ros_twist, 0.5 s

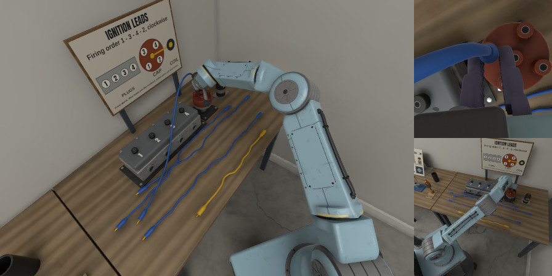R 837 132 169, 66 21 -73, 30 -95 0, 14. Base. Camera 123 258 711, 60 -13 -79, -29 -95 -6

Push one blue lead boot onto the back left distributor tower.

twist: {linear: {x: 0.014, y: 0.012, z: -0.031}, angular: {x: 0.02, y: -0.03, z: -0.01}}
gripper: {position: 0.000}
cmd_vel: {linear: {x: 0.000, y: 0.000}, angular: {z: 0.000}}
